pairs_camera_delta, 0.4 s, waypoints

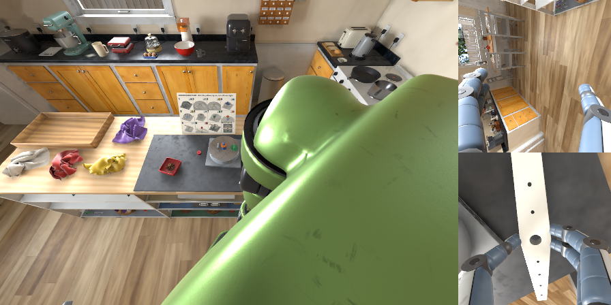R 148 78 989, 3 57 82, 85 42 -32, 37, tips 0 -27 144, 12 28 146, -12 28 146. L -545 516 442, -82 25 52, 57 51 65, 126, tips 0 75 145, 12 -74 147, -12 -74 147. Base. Head -54 56. Camera 922, 0 -56 -83

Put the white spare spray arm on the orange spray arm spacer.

R: position x=-73 y=-74 z=-19 rotation rx=+0.0 ry=-6.9 rz=-9.7 grip=-15 thumb thumb_x=+0 thumb_y=+20 thumb_z=-6 index index_x=+0 index_y=-17 index_z=-4 middle middle_x=+0 middle_y=-17 middle_z=-4 | L: position x=+0 y=+0 z=+0 rotation rx=+0.0 ry=+0.1 rz=+0.0 | base forward=+0 left=+0 turn_left=+0.0
